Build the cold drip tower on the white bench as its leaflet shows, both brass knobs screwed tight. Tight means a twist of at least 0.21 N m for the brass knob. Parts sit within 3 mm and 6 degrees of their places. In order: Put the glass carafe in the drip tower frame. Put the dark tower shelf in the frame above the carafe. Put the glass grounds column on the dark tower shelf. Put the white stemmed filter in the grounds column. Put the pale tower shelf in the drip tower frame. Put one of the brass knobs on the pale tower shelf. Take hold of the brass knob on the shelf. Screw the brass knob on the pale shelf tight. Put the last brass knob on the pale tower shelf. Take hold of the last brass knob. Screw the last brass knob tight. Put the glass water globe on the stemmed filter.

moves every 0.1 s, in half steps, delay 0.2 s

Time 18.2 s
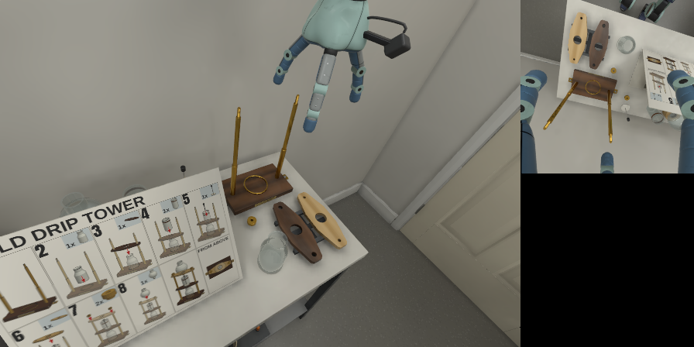C546 R532551350501600500404501471142t500418647i571541647m429541647e544470265

hold
B501498506
B504493520
B507488537
B510483551
B511480558
B511481558
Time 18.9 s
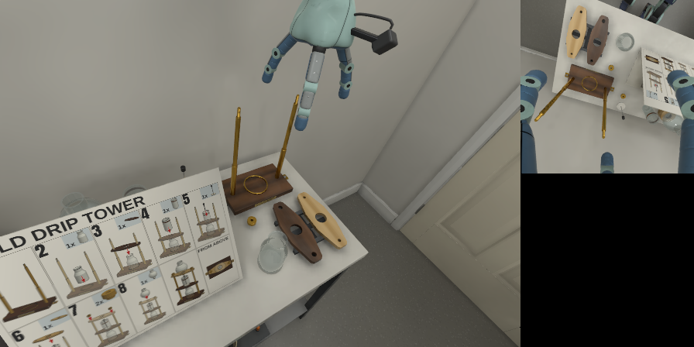C546 R526551351501600501407501464142t500418647i571541647m429541647e545470267

B509484549
B506489533
B503496515
hold
hold
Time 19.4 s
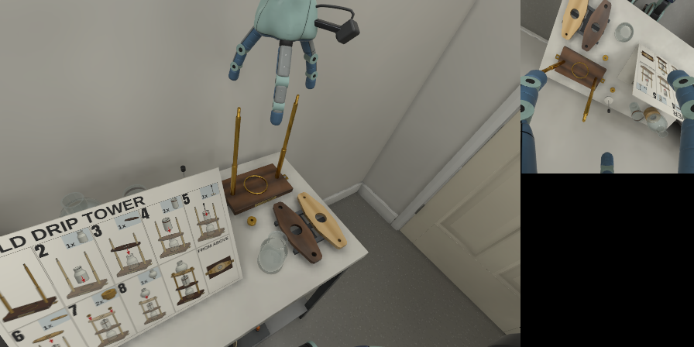C546 R514551353500600500414501448142t500418647i571541647m429541647e546470274

hold
hold
hold
hold
R502514494500502500500t500504500i496498500m504498500
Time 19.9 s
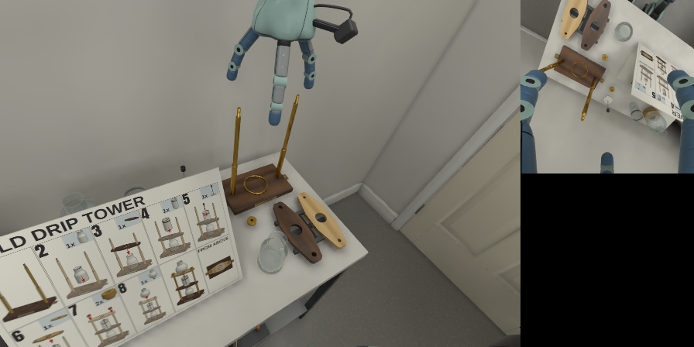C546 R513551353500600501414501449142t500418647i571541647m429541647e546470274

R506530489500504500500t500512500i490494500m510494500
R512552481500508500500i490494500m510494500
R517572472500512500500t500510499i491495499m509495499
R522590465500518500500t500506500i491495500m509495500
R524604460500524500500t500505500i490495500m510495500
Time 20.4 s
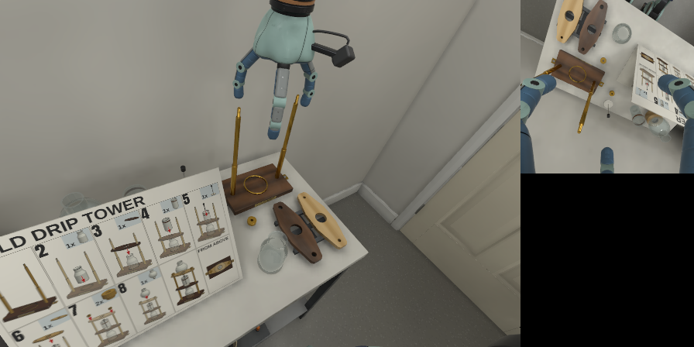C546 R515560349500600500412501452124t500430647i561535647m439535647e547470273

R526610459500528500500t500505500i490494500m510494500
R526610459500528500500t500507500i490494500m510494500
R525610458500528500500t500508500i490494500m510494500
R525608458500528500500t500508500i490494500m510494500
R526604461500526500500t500508500i490494500m510494500
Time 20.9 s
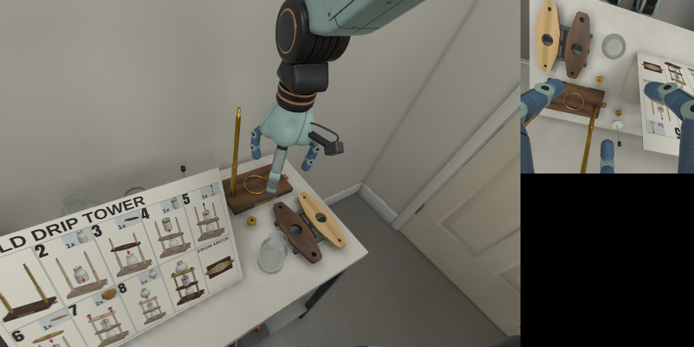C546 R522589338500600500403500474096t500439647i546527647m453527647e546471275

R522596464500522500500t500508500i496498500m504498500
R518580468500516500500t500509500i496498500m504498500
R516564474500510500500t500511500
R511544483500506500500t500506499i489494498m511494498
R507528488500504500500t500504500i499499500m501499500
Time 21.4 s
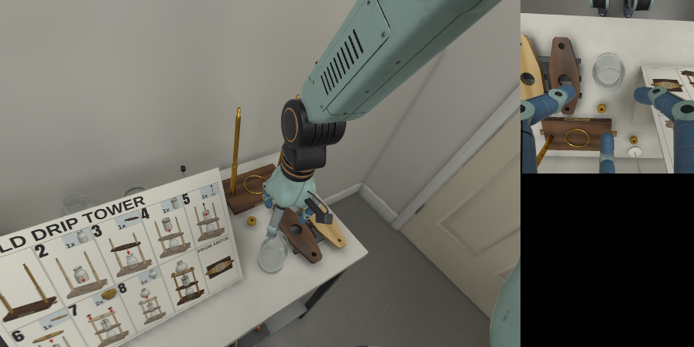C546 R528615328500600500400500494072t500452647i537521647m463521647e542476287

R502512494t500502500
R501504498
hold
Ri501501500m499501500
R500502500
R498516499501500498500
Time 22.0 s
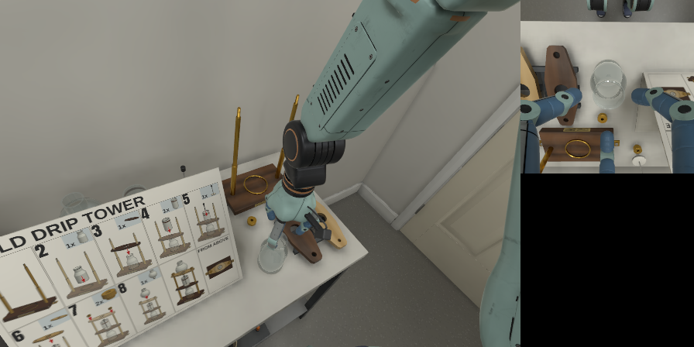C546 R529621326500600500400500497065t500459647i535520647m465520647e540479291

R497532497501500496500
R497544497
R499546497
R500540500
R502528501
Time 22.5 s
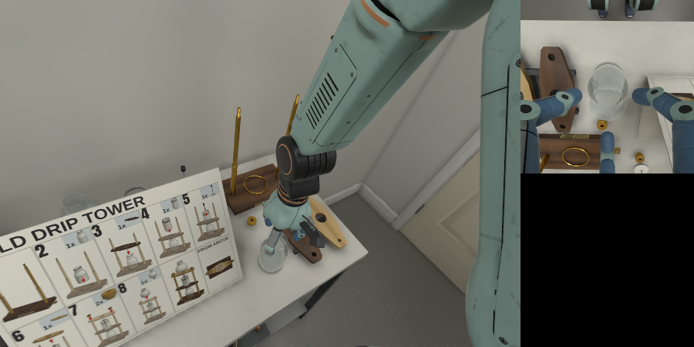C546 R528628326502600500400502497066t500459647i535521647m465521647e538483296

R500514500
R500504500
hold
hold
Rt500506500i495497500m505497500
Rt500512500i489494500m511494500
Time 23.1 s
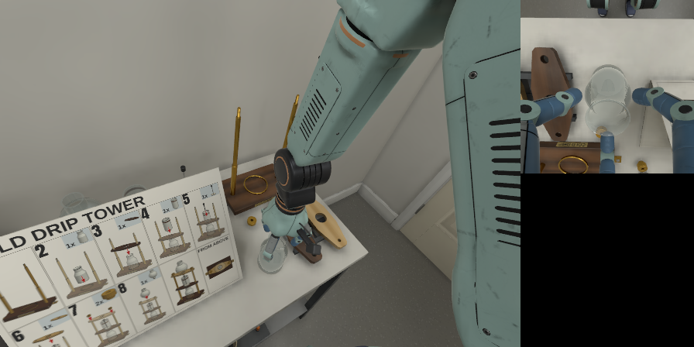C546 R528633326501600500400501497066t500459647i535521647m465521647e535487301

Rt500512500i489494500m511494500
Rt500509500
Rt500505499i494496498m506496498
Rt500509497i487492495m512493495
Rt500515493i480488490m519489490
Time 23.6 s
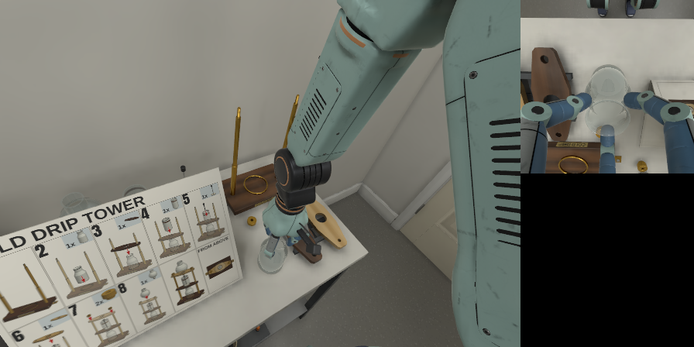C546 R528633326501600500400501497043t500471647i526515647m475515647e535487301

Ri480488490m519489490
Rm518489491
hold
Rm518490492
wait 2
R500484500
R498470506
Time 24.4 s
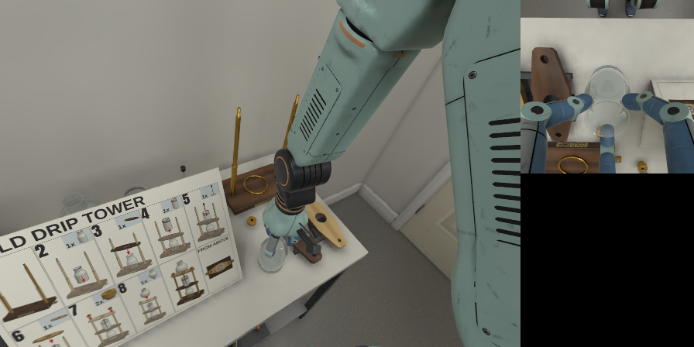C546 R528633326501600500400501497039t500472646i524514646m476514646e535487301

R494456526501500503500
R492450550t500515494i483489491m517489492
R488454577499500502500
R483464596i485488492m515487492
R480478608
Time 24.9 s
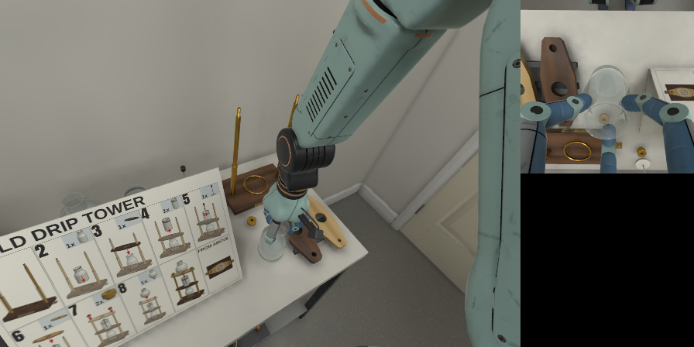C546 R527625331500600501400500497038t500472646i522514645m478515645e538483296

R480490610
R481502611500500500500
R481510613501500498500t500516494i486488493
R481516606501500498500
R479518599m514486492
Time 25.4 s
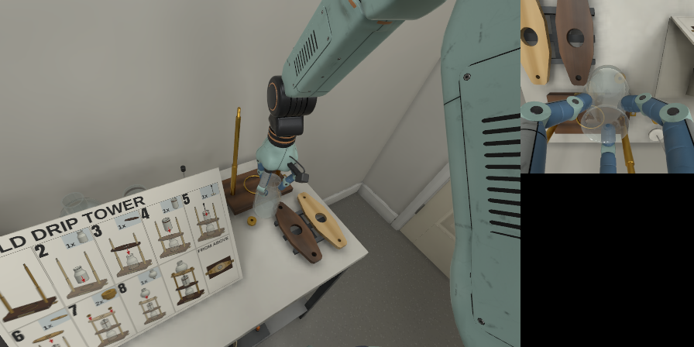C546 R522620360500600499400500497038t500472646i522514645m478514645e538491306

R483518585
R487514568
R492508548t500516494i487488494
R495504530
R497502514
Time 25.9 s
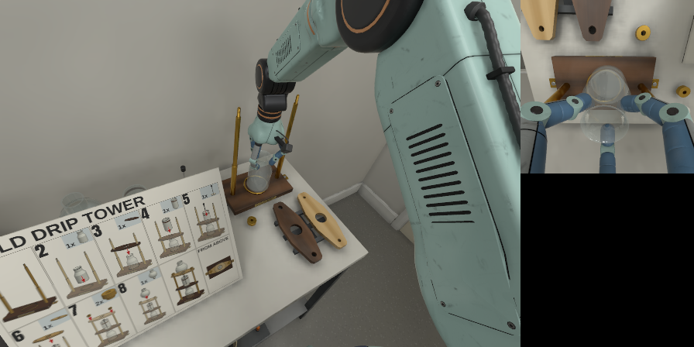C546 R518624385501600499400501497038t500471646i521514645m477514645e535507320

R499500504
hold
Ri488487493m513486492
R501500498
R501502492501500496500
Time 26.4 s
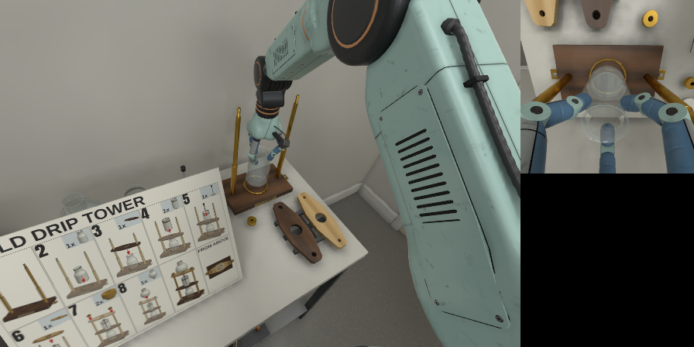C546 R517625389501600500400501497038t500471646i522513645m477513645e535510322

R501504487504500495500
R501512492
R501520496501500498500
R500524500t500517493i489488494m512486493
R500522500
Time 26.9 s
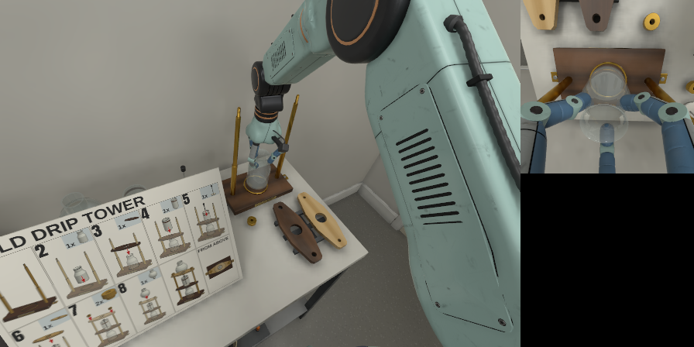C546 R518627388503600502400503497038t500470646i522513645m478513645e534510321

R500512500
hold
hold
Rt500514495i492492496m510491496
R500498500t500505499i497497499m503496499
Rt500499500i501500500m499500500
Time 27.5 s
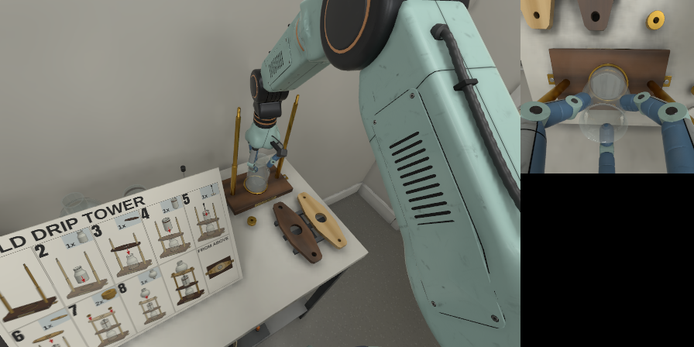C546 R517630388504600502400504497038t500470646i522512645m477513645e534512322

R500494500t500497500i503501500m497501500
R500482500t500495500i504502500m496502500
R501468498t500483499i517510500m484510500
R504462495500504500500t500473500i526515501m470518500
R508460490500510500500t500474500i527516501m469518500
R523460472499526502500m482511500
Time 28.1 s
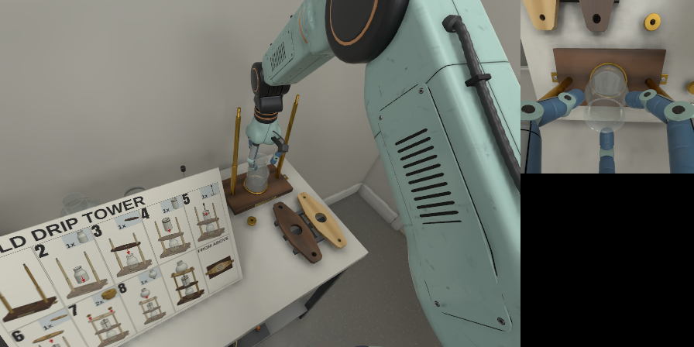C546 R518625387504600502400504498062t500457647i532518646m467519646e534510321

R540466451499546502500m494504500
R552486432501570503500
R556512421501588503500
R554538424499598502500m501499500
R548558430499604502500
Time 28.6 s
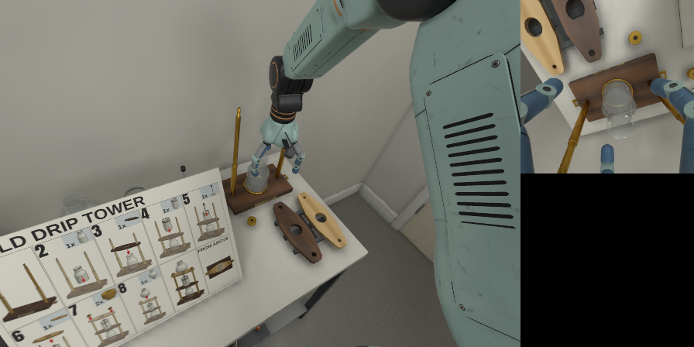C546 R527619375502600502409501540112t500436647i555531647m444533647e539497313

R541572437499600502500
R537578441499594502500
R531570452499576502500
R526558461497554501500
R518544470498534499500
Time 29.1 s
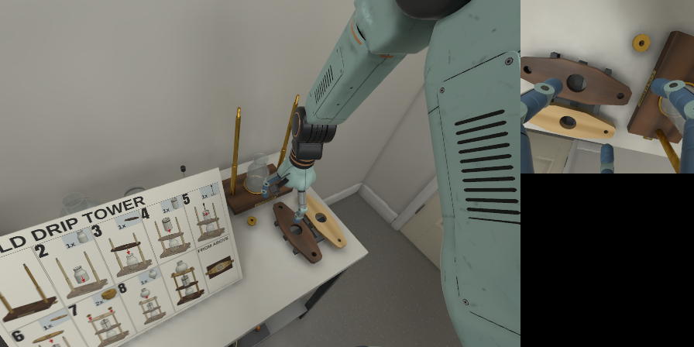C546 R539636357500600500476500597111t500436647i555532647m445532647e543497314

R511528483501518498500
R505514491501508498500
hold
hold
hold
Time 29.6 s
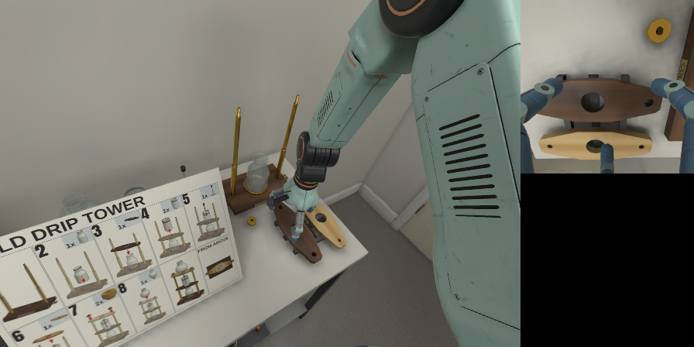C546 R542645351501600500500500600111t500436647i555532647m445532647e544501318

R499514497502504501500
R499528497502510501500
R501538498
R500540500
R501534498
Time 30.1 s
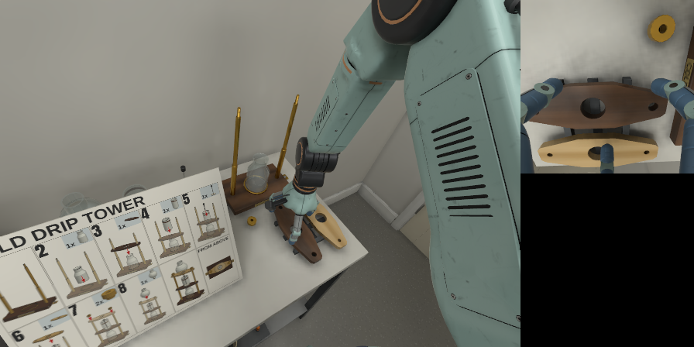C546 R542649351501600501504499600111t500436647i555532647m445532647e543504319

R500524500
R500512500m499501500
hold
Rm498501500
Rm498501500
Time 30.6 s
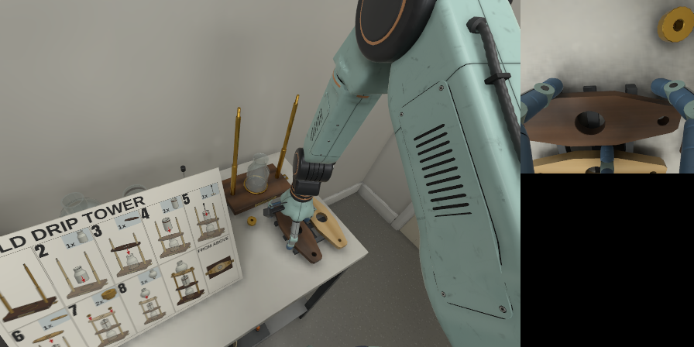C546 R542655351501600501504499600111t500436647i555532647m446531647e543510323

Rt500506500i492495500m499500500
Ri491495501m512493501
Ri491495500
Ri494497500
Rt500503499
Rt500505499
Rt500506499i497498499
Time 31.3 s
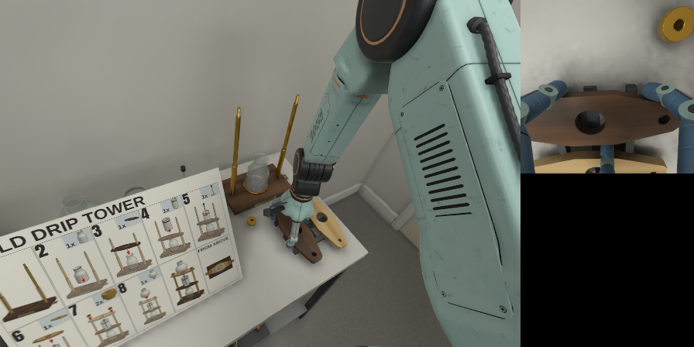C546 R542655351501600501504499600094t500441647i546526647m454527648e543510323

Ri496498499
Rt500503501i495498499
Rt500499502i495499499
Rt500497502i495500499
hold
Rt500498499i502502501
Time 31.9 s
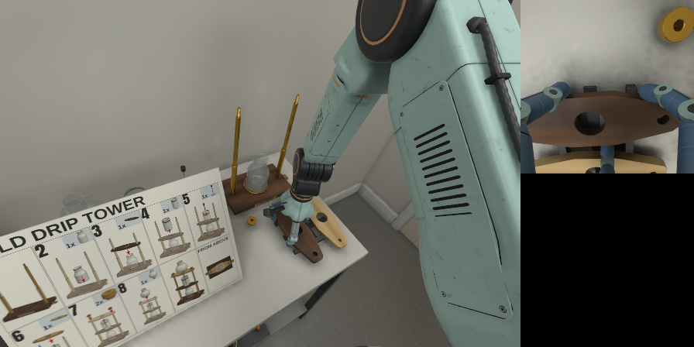C546 R542655351501600501504499600090t500444647i543524646m453527648e543510323

Ri502502501m503499500
Rt500501500i500501500m501500500
R500498500t500500501i499499499m499501500
Rt500497501i501500499m497502500
R500494500t500495500i504502499m495503500
R500484500499500502500t500494499i512507500m492504499
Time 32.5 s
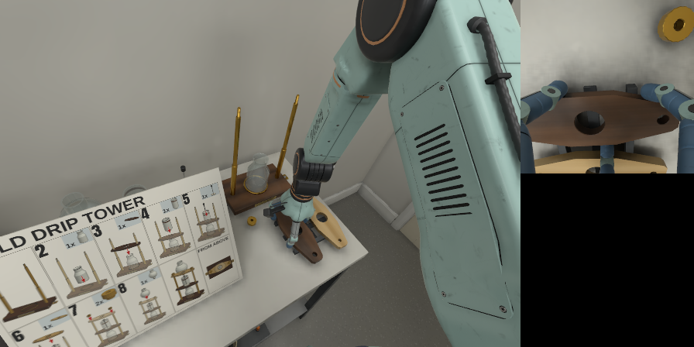C546 R542655351501600501504499600093t500441647i544525646m453527648e543510323

R500474500t500497499i510507501m494503499
R499464502499500502500m496502499
R499458504
R497452507499500502500
R494444511499498502500
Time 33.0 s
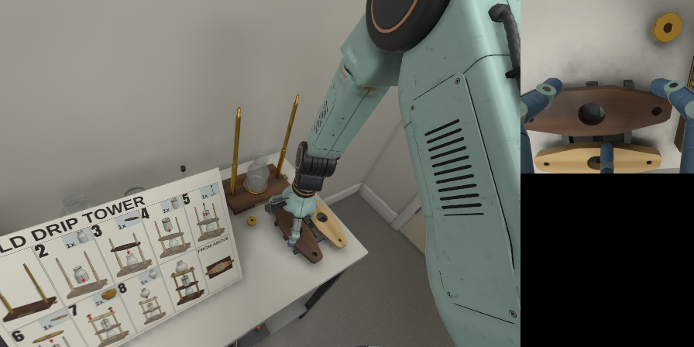C546 R542650351499600500504500600111t500436647i555532646m445531647e544505321

R499440502
R507442488500496500500
R514464473499496497500
R520490465
R517518472499498497500
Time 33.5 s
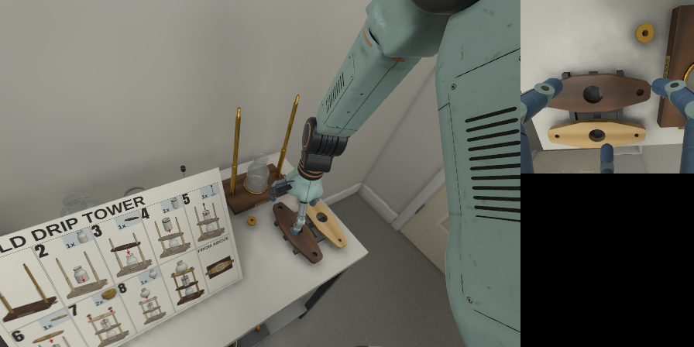C546 R542635351498600501502500600112t500436647i555532647m445531647e546494312

R509536488
R495546509501496498500
R484544524
R484532526
R488518519500500500500
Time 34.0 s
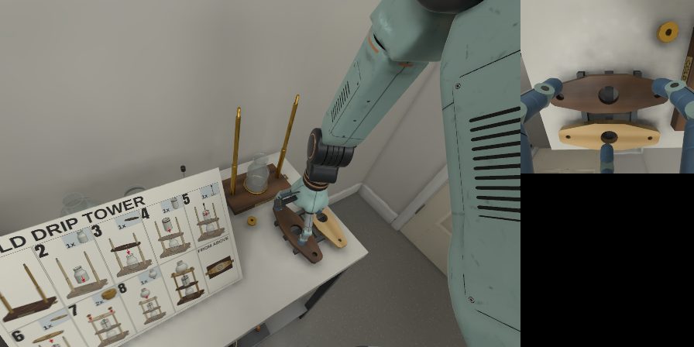C546 R545639347500600500500500600112t500436647i555532647m445531647e546496314

R495508509
hold
hold
hold
R502514501500504500500
R503526499500508500500
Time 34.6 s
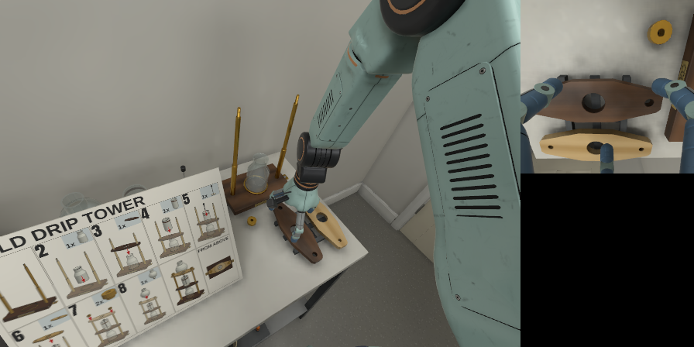C546 R542644351501600500499500600112t500436647i555532647m445531647e544501318

R501530498
R500524500
R500514500
hold
hold
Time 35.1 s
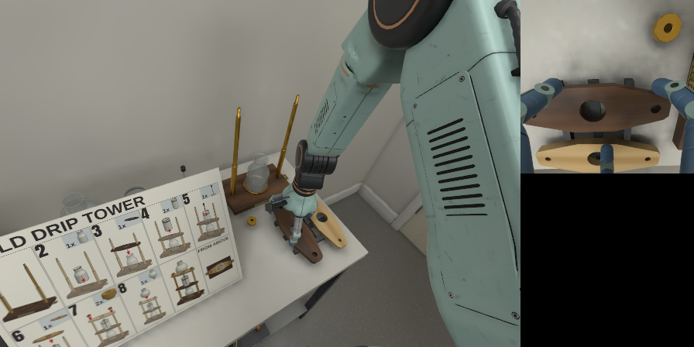C546 R543650351501600500503500600112t500436647i555532647m445531647e543505321

hold
R500502500
R500504500
R500506500
R500510500
R500512500
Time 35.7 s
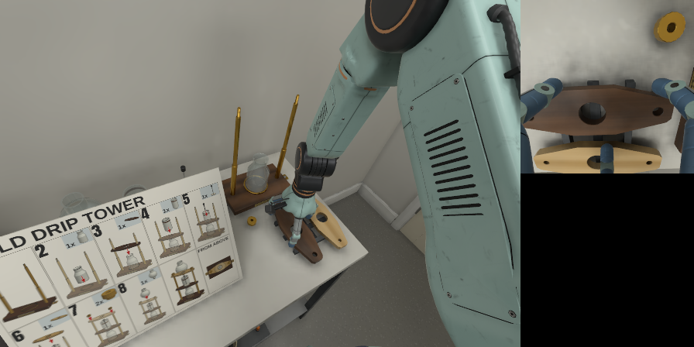C546 R543651351501600500503500600112t500436647i555532647m445531647e543506321

R499512502
R500512500
R500512500
R500510500
hold
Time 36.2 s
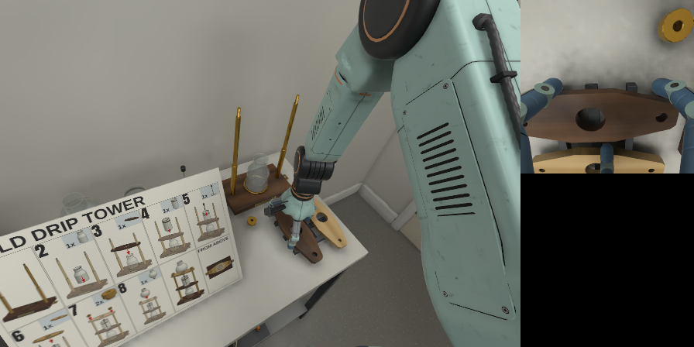C546 R543654351501600500503500600112t500436647i555532647m445531647e543509323

Rm499501500
hold
Rm498502500
Rt500506500i490494501m499501500
Rm512493501
Ri491495500m512493501
Rt500504500i495497500
Rt500506499i497498499
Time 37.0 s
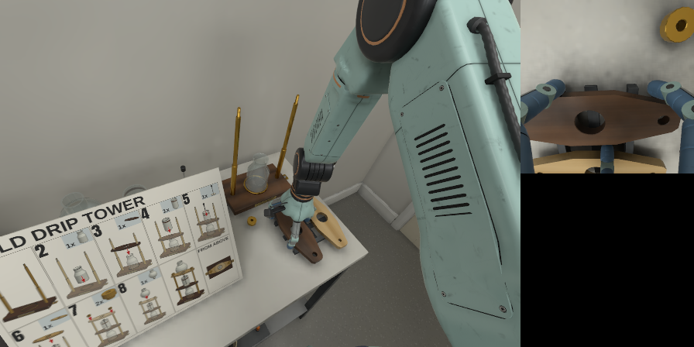C546 R543655351501600500503500600103t500440647i549528647m447531647e543510323

Rt500507499
Rt500507499i497498499
Rt500504500i496499499
Rt500500501i495499499
Rt500496502i495500500
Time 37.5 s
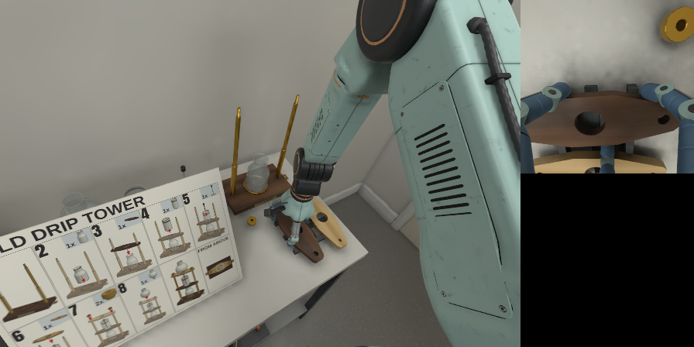C546 R543655351501600500503500600090t500445646i545525646m454527648e543510324

Rt500495502i496501501
Rt500498500i501501501
Ri501502501
Ri501501500m503499500
Rt500500501i499500500m501500500
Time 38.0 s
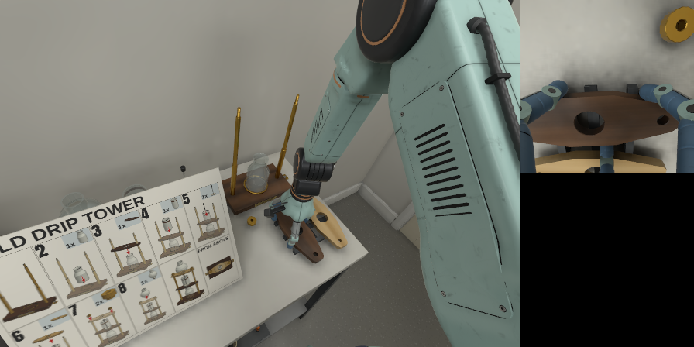C546 R543655351501600500503500600092t500441648i543525647m453527648e543510324

R500498500t500498501i500500499m498501500
R500496500t500496500i502501499m496502500
R500492500t500493500i507505500m493504500
R500480500499500502500t500496499i511507500m494504499
R500466500m495503499
R499458504501500503500
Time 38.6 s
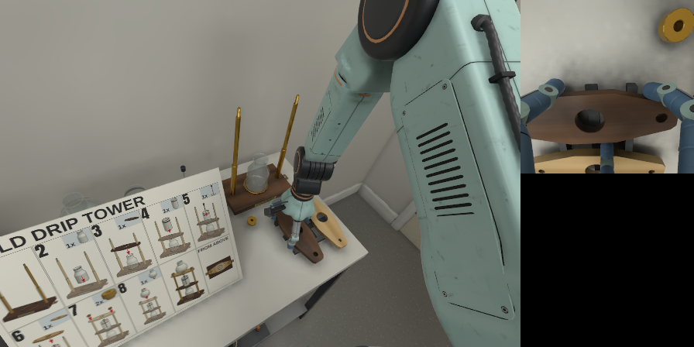C546 R543654351500600500503500600103t500436647i548528647m448529648e543509323

R495452509
R492440510499498502500
R492430505
R497438486498496499500
R503460469499496497500
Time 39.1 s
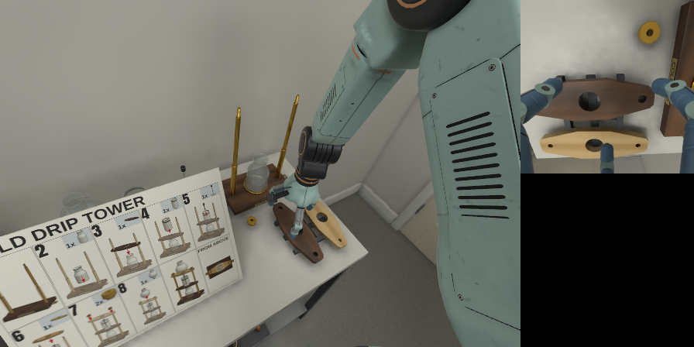C546 R541640352498600501502499600112t500436647i555532646m445531647e544500317

R509494465
R512524475499498497500
R506546500499496497500
R501552520
R497542525
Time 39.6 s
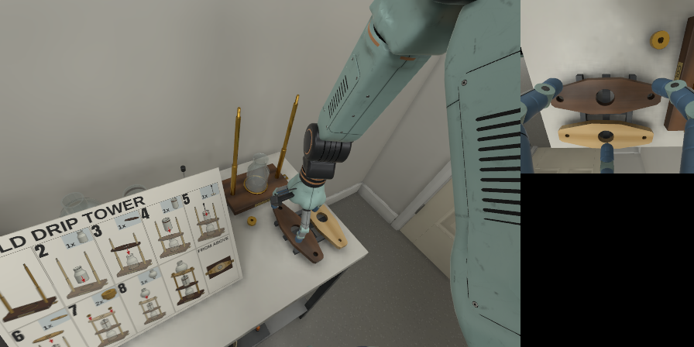C546 R543636346500600500499500600112t500436647i556532646m445531647e545493311

R497524520
R498510510
hold
hold
R502514501502502501500
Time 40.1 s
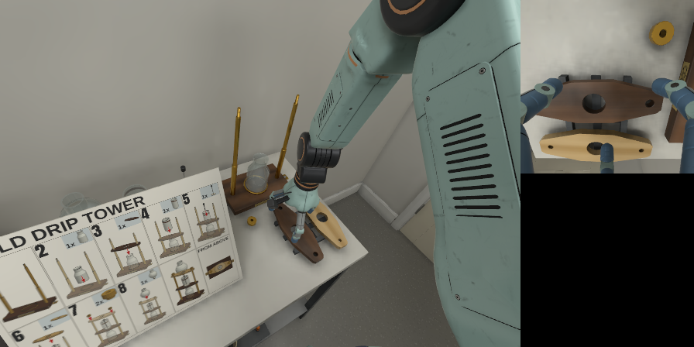C546 R542644351501600500498500600112t500436647i556532646m445531647e544501318

R502528501502506501500
R502538501
R500540500
R500534500
R500524500
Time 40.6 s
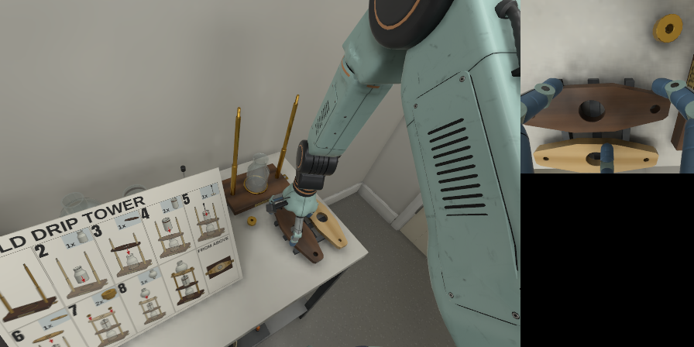C546 R543651351500600500501500600112t500436647i556532646m445531647e544505321

R500512500
R500504500
Rm499501499
hold
Rt500508500i492495500
Ri490494501m512493501
Ri490494501
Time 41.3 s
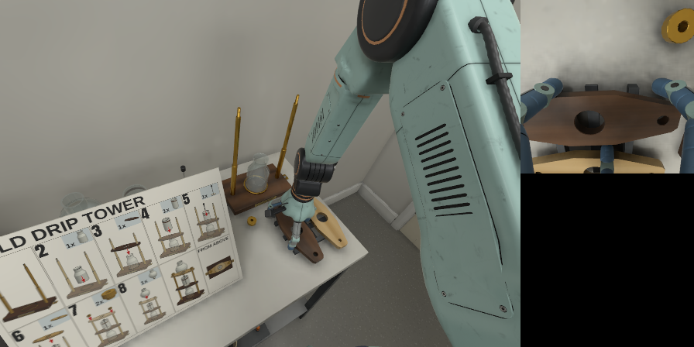C546 R543655351500600501501499600111t500436647i555532646m445531647e543510323

Rt500507499i494497500m512493500
Rt500507499m512493499
Rt500508499i497499499m511493499
Rt500508499i496499499
Rt500507500i493498499
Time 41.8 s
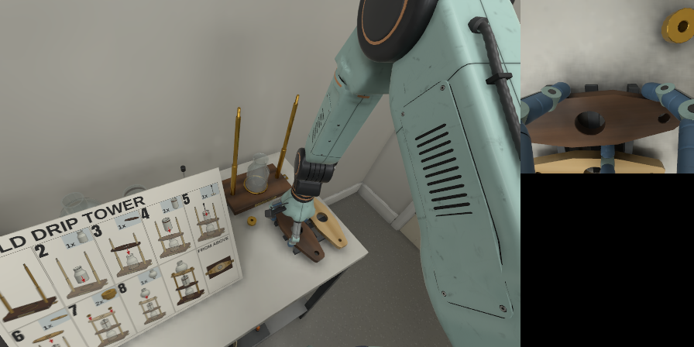C546 R543655351500600501501499600090t500445646i546526647m455527647e543510323

Rt500505501i492498499
Rt500502502i491499499
Rt500499503i490499500
hold
hold
R500488500t500499497i500502501
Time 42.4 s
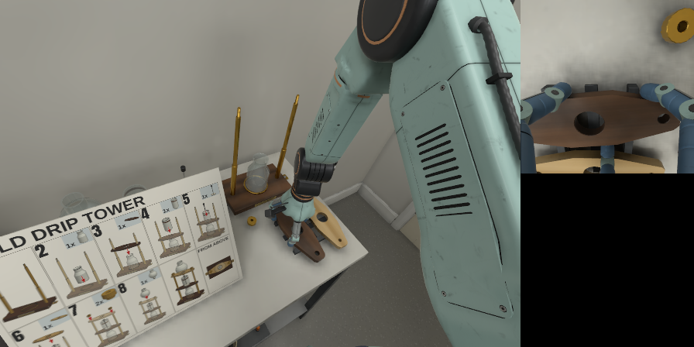C546 R543655351500600501501499600089t500446648i544524646m455526647e543510323

R497474503499498502500t500497496i501504501
R492456510499492504500t500498495i501505500
R485438518500484504500t500499496i498505499
R481418523499474502500t500502498i495505498
R477400526500462500500t500505502i492503498
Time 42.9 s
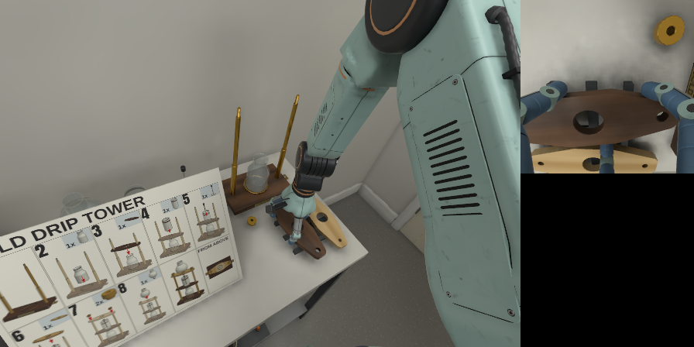C546 R542650352499600500498500600093t500441645i547525647m456525647e544506321

R478392524501454498500
R479390522500450496500
R481390523499446497500
R481388523500442500500
R481386523500442500500
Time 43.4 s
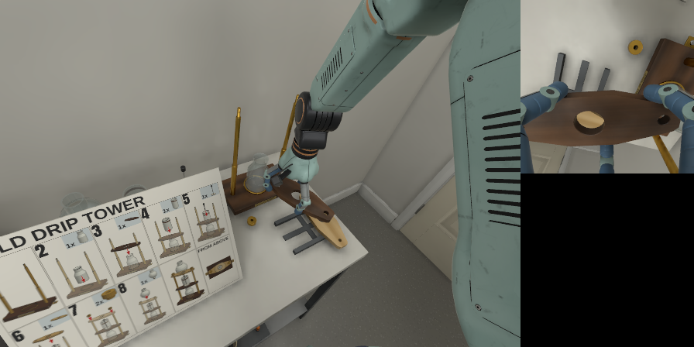C546 R536623358500600500462499593092t500443645i545528645m455525647e544490307

R479386522500440500500
R478390524500440500500
R474392529500442500500
R469396537499446497500
R462404543499450497500
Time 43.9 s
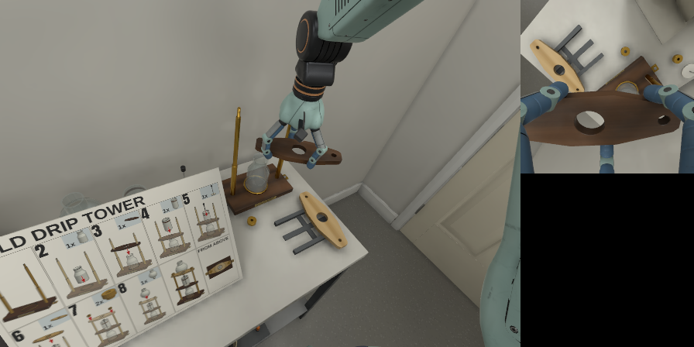C546 R531592364500600501419499558092t500443646i545529645m455526647e545480294

R452424552500456500500
R448450557500464500500
R454488553500474500500
R460516545500480500500
R477528526500490500500
